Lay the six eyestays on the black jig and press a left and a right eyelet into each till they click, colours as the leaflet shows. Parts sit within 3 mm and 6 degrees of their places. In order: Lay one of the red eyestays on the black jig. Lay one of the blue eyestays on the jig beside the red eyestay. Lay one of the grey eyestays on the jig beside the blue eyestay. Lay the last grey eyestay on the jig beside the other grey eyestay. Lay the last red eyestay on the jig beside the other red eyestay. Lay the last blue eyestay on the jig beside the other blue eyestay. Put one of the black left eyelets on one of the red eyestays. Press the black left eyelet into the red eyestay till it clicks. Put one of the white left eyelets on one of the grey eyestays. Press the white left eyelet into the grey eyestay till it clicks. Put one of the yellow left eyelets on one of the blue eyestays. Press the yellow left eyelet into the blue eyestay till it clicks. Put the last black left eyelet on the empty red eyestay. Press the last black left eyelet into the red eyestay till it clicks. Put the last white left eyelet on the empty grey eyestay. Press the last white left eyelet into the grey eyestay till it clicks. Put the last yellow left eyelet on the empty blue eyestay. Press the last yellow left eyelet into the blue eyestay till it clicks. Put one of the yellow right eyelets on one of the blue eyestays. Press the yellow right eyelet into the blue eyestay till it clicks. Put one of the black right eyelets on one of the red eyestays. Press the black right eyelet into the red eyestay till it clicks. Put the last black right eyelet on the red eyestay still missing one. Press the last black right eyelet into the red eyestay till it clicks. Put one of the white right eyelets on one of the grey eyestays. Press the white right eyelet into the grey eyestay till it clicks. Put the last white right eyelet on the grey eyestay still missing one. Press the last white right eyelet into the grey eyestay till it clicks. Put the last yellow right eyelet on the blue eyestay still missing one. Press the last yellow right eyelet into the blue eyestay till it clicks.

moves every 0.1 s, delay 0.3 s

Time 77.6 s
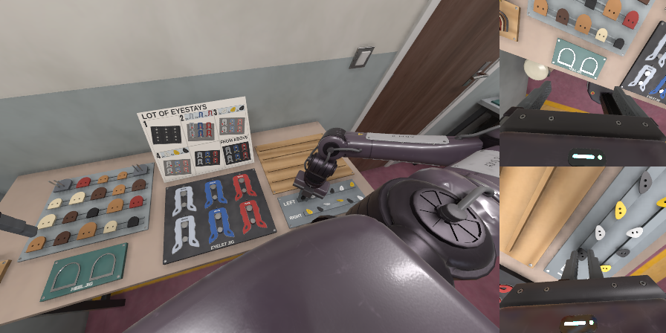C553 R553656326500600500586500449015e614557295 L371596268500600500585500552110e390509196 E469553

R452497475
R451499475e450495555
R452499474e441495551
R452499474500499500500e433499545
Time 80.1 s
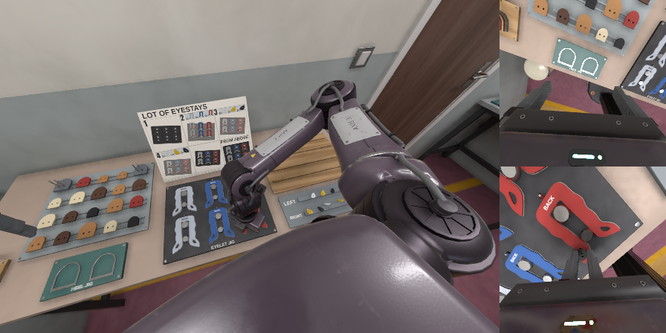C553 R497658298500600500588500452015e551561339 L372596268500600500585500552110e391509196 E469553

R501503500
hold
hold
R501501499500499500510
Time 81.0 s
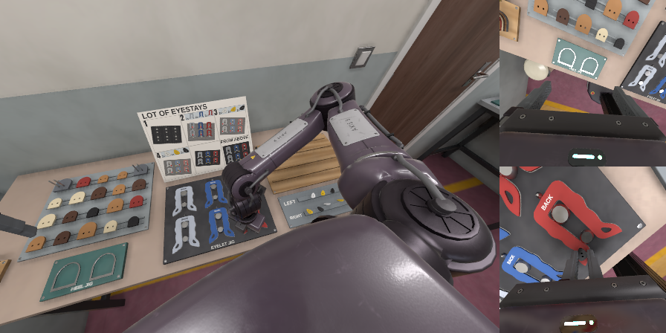C553 R497660298500600500588500452017e551562339 L372596268500600500585500552110e390509196 E469553

R501493500500500500479
hold
hold
hold
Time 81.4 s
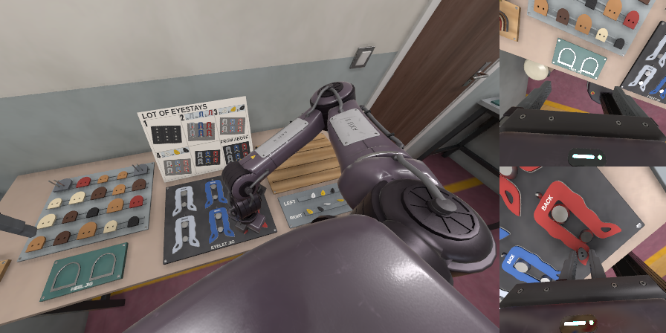C553 R497659298500600500588500452021e551562339 L372596268500600500585500552110e391509196 E469553

R501500499
R501502499
R501505500
R501506500
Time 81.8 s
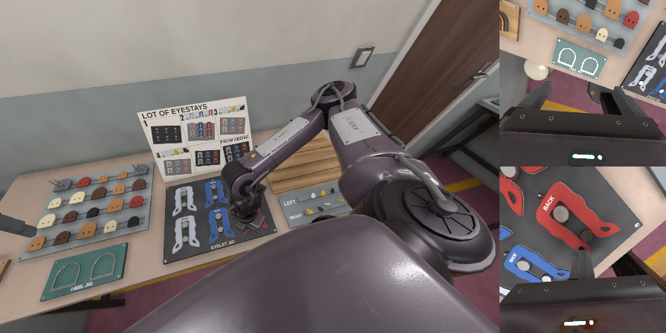C553 R497658298500600500588500452000e551561339 L372596268500600500585500552110e391509196 E469553

R501507499
R501509499
R501509499
hold
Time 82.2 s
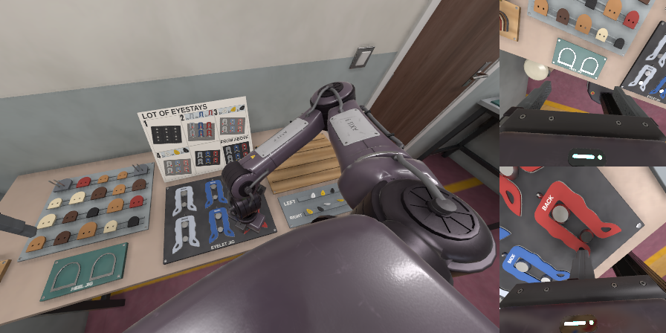C553 R497660298500600500588500453000e551562339 L372596268500600500585500552110e390509196 E469553

hold
R501503499
R502495500499501500524
R507484502
R515476505
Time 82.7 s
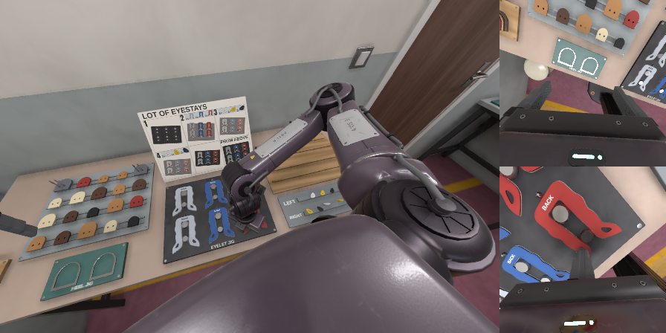C553 R497660298500600501588500453000e550562339 L371596268500600500585500552110e390509197 E469553

R528479511
R539487516e555487488
R545494519e562489480
R546498521
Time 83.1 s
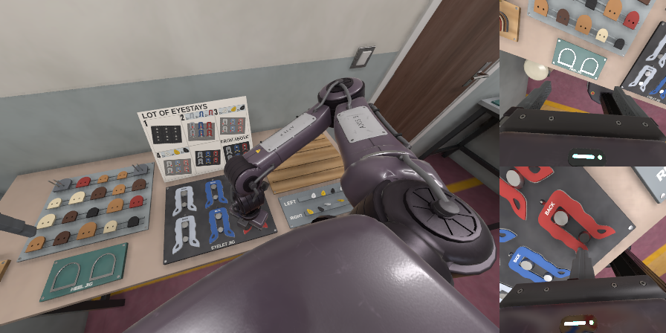C553 R500654299500600500588500452000e556559338 L372596268500600500585500552110e391509196 E469553

R545499521
R545500520
R545500520
R546500520
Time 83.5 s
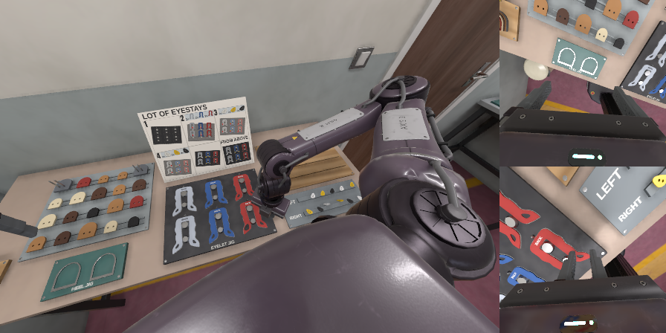C553 R518651307500600500588500452024e583555329 L372596268500600500585500552110e390509196 E469553

R545499520
R545500520
R544502519
R541504518
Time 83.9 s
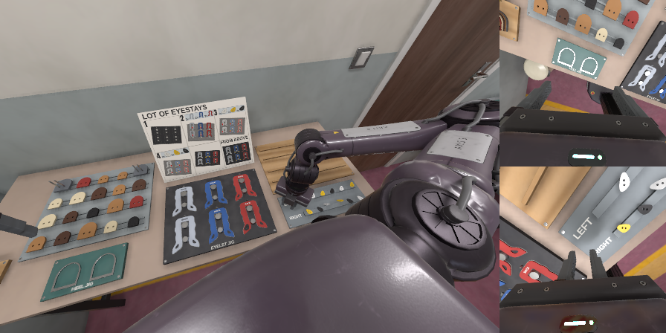C553 R538651317500600500588500452024e606556308 L371596268500600500585500552110e390509196 E469553

R534507515
R526510512
R517511507
R508510503
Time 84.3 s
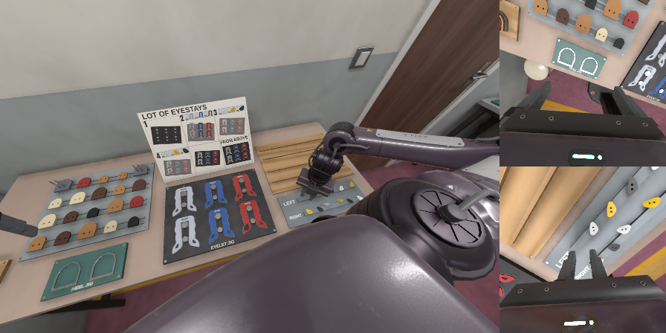C553 R557652326500600500588500452024e616557290 L371596268500600500585500552110e390509197 E469553

R503506500
R501501499
hold
hold
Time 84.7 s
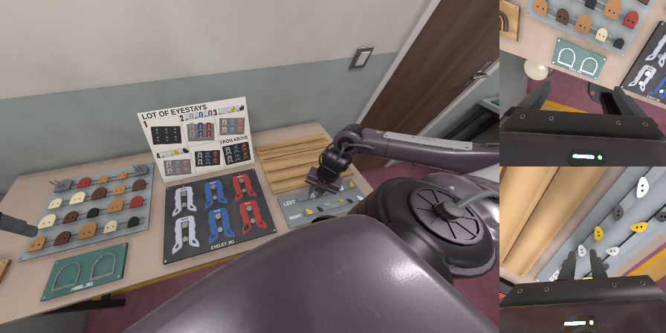C553 R565656330500600500588500452024e617556287 L371596268500600500585500552110e390509197 E469553

hold
hold
R499499499
R498499499
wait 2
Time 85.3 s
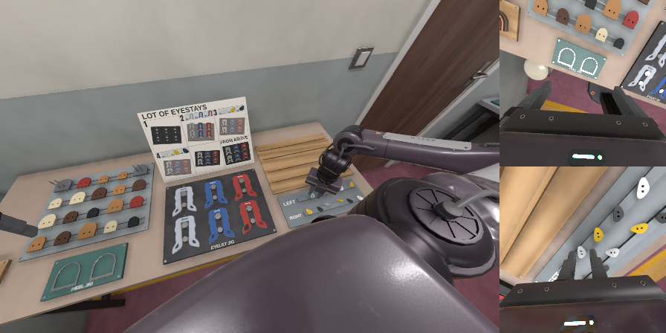C553 R565657330500600500588500452024e617556287 L371597268500600500585500552110e390509197 E469553

hold
R500504498
R500507499500499500500
R501507499
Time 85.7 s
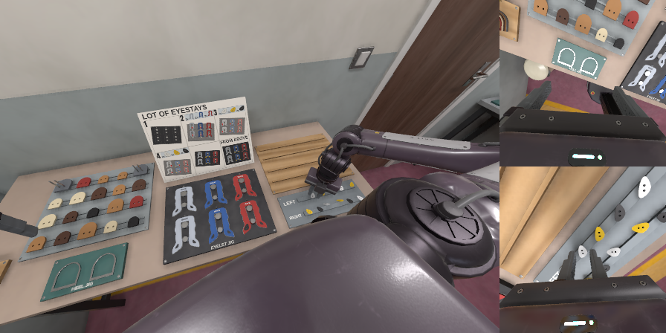C553 R565657330500600500588500452024e617556288 L371597268500600500585500552110e390509197 E469553

R500505499
hold
hold
R500500499500500500497
